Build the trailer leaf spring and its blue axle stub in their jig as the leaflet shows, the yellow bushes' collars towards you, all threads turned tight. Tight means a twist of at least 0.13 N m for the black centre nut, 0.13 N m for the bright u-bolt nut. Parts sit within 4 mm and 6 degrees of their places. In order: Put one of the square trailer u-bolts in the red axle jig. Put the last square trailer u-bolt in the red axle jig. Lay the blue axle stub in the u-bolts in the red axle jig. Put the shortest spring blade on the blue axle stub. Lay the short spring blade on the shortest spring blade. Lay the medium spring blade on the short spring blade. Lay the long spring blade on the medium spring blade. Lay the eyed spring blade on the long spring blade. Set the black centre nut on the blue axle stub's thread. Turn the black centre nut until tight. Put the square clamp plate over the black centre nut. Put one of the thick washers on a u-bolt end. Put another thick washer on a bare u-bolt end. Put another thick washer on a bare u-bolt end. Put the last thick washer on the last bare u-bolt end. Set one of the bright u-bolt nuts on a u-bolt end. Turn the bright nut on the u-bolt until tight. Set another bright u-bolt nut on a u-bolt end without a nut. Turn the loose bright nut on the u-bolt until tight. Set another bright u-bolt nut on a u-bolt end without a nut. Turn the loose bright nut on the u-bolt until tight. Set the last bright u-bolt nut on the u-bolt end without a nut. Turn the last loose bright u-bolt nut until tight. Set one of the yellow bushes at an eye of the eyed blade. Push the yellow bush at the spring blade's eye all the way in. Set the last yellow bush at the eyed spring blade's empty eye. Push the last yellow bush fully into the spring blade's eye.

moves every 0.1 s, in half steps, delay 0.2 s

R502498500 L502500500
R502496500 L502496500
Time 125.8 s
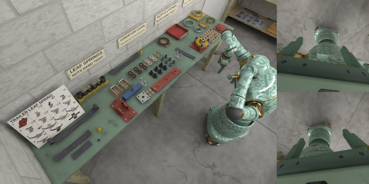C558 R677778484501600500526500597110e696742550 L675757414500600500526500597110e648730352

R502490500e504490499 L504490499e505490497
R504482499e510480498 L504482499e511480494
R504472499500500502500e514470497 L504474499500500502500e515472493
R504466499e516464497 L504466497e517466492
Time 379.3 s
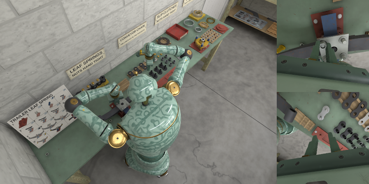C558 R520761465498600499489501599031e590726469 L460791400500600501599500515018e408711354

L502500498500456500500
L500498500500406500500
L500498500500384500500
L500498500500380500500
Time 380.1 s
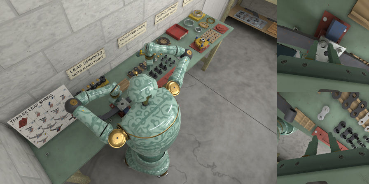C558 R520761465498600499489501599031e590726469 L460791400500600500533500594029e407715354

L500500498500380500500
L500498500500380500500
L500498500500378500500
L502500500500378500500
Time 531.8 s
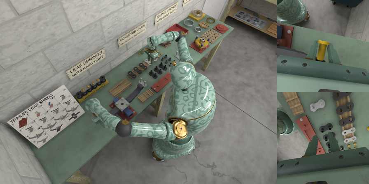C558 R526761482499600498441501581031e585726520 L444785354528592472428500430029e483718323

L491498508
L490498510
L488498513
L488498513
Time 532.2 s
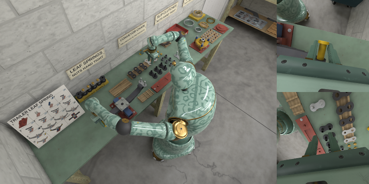C558 R526760481499600498441501581031e584726520 L443785355528592472428500430029e482719326

L487498515502500502500
L485498517
L483498518
L485498515
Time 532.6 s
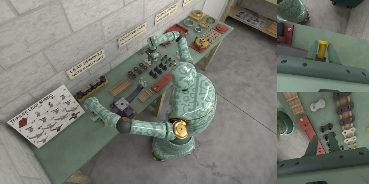C558 R526760481499600498441500581031e584726520 L442786357529591472429501430029e482720328

hold
L490496512
hold
hold
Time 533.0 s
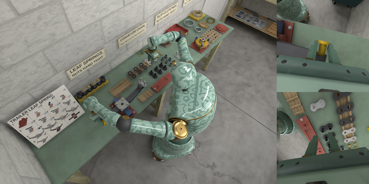C558 R526760481499600498441501581031e585726520 L441786358529591472429501430029e482721330

hold
L497498505
L502498500502502502514
L502496500
L500492500
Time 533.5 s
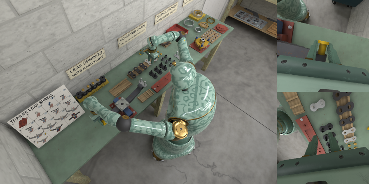C558 R526761482499600498441501581031e585726520 L441786358529592472429501430031e482721329

L496478503
L493464508500496502500
L492466512499478506500e501500504
L494476511501458512540
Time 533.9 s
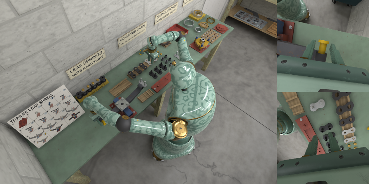C558 R526761482499600498441501581031e585726520 L440783358528592472428501430043e482719330

L495488507501444516540
L497494505502440518539
L497498507500436518500
L497498507500436518500
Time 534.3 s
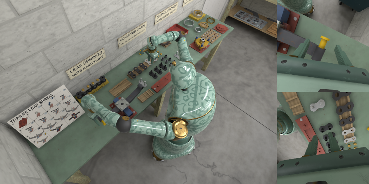C558 R526761482499600498441501581031e585726520 L439778360527594481453496412095e482719326

L497498507500436520500
L497498505502436520500
L496498503502436518500
L495500503502436518500
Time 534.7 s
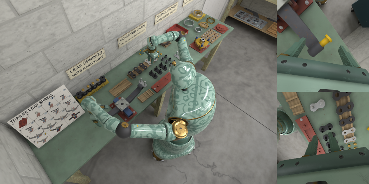C558 R526761482499600498441501581031e585726520 L438778362520598492499493400096e483720317

L495500505500434518500
L496500503500436518500
L496498503502440518500
L496502501501448516500
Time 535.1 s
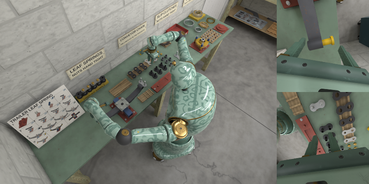C558 R526761482499600498441501581031e585726520 L437778363508600500544496410096e484721309

L496520501500466510500
L498538502501486504500
L500542502
L500532500
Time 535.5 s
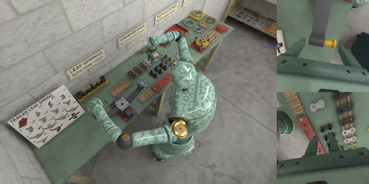C558 R526761482499600498441501581031e585726520 L436781363499600502570502428096e484724306

L502516500
L502504500
hold
L500500498
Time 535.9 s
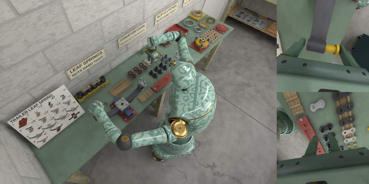C558 R526761482499600498441501581031e585726520 L436786363499600502570502429096e484727306

L500500498500500500484
L498500500498498498500
L495500503498498498483
hold
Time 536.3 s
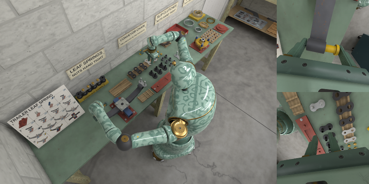C558 R526761482499600498441501581031e585726520 L436787363499600502570502429081e484727306

L495500503500500500491
L495500503
L495500505500500500490
hold
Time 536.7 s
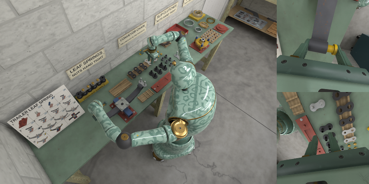C558 R526761482499600498441501581031e585726520 L435787364500600501570500429070e483727308

L496502503500500502490
L495502505
L496502503500500500490
L496500503
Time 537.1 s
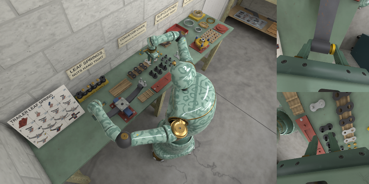C558 R526761482499600498441501581031e585726520 L434787364500600501570501429058e483727309

L502500500500500500460
L502500498500500500460
L502502498500500500460
hold
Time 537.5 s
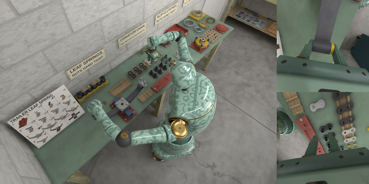C558 R526761482499600498441501581031e585726520 L434787365500600501571500429052e483727310

hold
R497508513500500500507 L502500498500500500518
R492520528502498498500 L502496498
R487536554510492488500 L502478498
R485548573518484478500 L502458500500504500500
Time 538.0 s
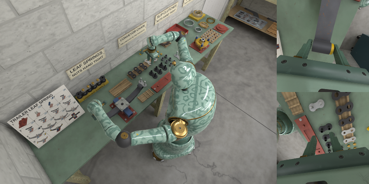C558 R525763485499600498441501580038e585727520 L434787365500600501571500429070e483727309

R481554586525478472500 L504442497500520500500
R480554590529476471500 L509436494500538500500
R480554590531476471500 L516442488500554500500
R480554590533476473500 L523458483500564500500
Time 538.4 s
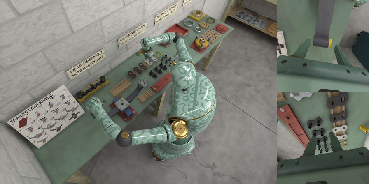C558 R521773501516598515430501572038e578729520 L435776364500600501560501420070e484721309

R479552592533476475500e458516493 L530474477500568500500
R477550593533474475500e457518491 L537482472500568500500
R477550593536474476500 L542488469500568500500
R476550591537474480500 L544490468500568500500
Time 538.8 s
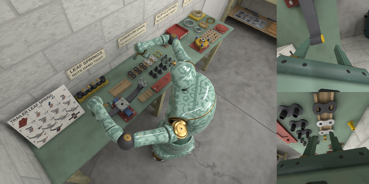C558 R516785521530587539419501559038e569733518 L440770359499600500517501401070e487716302

R474550589539474482500 L542490467500568500500
R472550590539474482500 L542490467500568498500
R472550590539474483500 L542490469500570498500
R471550586540474485500 L544490468500570500500
